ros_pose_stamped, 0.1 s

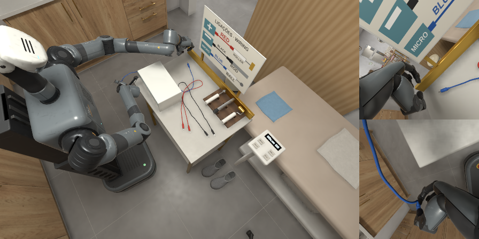R 247 369 792, -51 86 6, 10 13 -99, 0, tips 16 34 107, 25 56 109, 6 45 64, -13 42 57. L 732 266 942, 5 21 -98, -99 -9 -7, 10, tips 18 -28 107, 26 -65 109, 6 -44 75, -13 -40 67. Base. Camera 293 -487 1827, 19 35 -92, 88 -47 0
right_pose: {position: {x: 0.2470, y: 0.3692, z: 0.7920}, orientation: {x: -0.644, y: -0.231, z: 0.135, w: 0.716}}
right_gripper: {position: 0.0000}
right_thumb: {thumb_x: 0.0165, thumb_y: 0.0342, thumb_z: 0.1069}
right_index: {index_x: 0.0248, index_y: 0.0561, index_z: 0.1093}
right_middle: {middle_x: 0.0056, middle_y: 0.0454, middle_z: 0.0636}
right_ring: {ring_x: -0.0135, ring_y: 0.0423, ring_z: 0.0568}
left_pose: {position: {x: 0.7323, y: 0.2661, z: 0.9416}, orientation: {x: -0.735, y: 0.669, z: 0.050, w: 0.095}}
left_gripper: {position: 0.0102}
left_thumb: {thumb_x: 0.0175, thumb_y: -0.0278, thumb_z: 0.1074}
left_index: {index_x: 0.0256, index_y: -0.0649, index_z: 0.1090}
left_middle: {middle_x: 0.0056, middle_y: -0.0440, middle_z: 0.0750}
left_ring: {ring_x: -0.0131, ring_y: -0.0403, ring_z: 0.0666}
base: {forward: 0.0000, left: 0.0000, turn_left: 0.000}

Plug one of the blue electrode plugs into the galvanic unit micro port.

right_pose: {position: {x: 0.2393, y: 0.3770, z: 0.7999}, orientation: {x: -0.641, y: -0.232, z: 0.139, w: 0.718}}
right_thumb: {thumb_x: 0.0201, thumb_y: 0.0479, thumb_z: 0.1005}
right_index: {index_x: 0.0238, index_y: 0.0424, index_z: 0.1004}
right_middle: {middle_x: 0.0056, middle_y: 0.0454, middle_z: 0.0635}
right_ring: {ring_x: -0.0133, ring_y: 0.0415, ring_z: 0.0572}
left_pose: {position: {x: 0.7322, y: 0.2659, z: 0.9421}, orientation: {x: -0.735, y: 0.669, z: 0.050, w: 0.095}}
left_thumb: {thumb_x: 0.0176, thumb_y: -0.0277, thumb_z: 0.1074}
left_index: {index_x: 0.0254, index_y: -0.0652, index_z: 0.1090}
left_middle: {middle_x: 0.0056, middle_y: -0.0440, middle_z: 0.0751}
left_ring: {ring_x: -0.0133, ring_y: -0.0403, ring_z: 0.0667}
base: {forward: 0.0001, left: 0.0000, turn_left: 0.000}
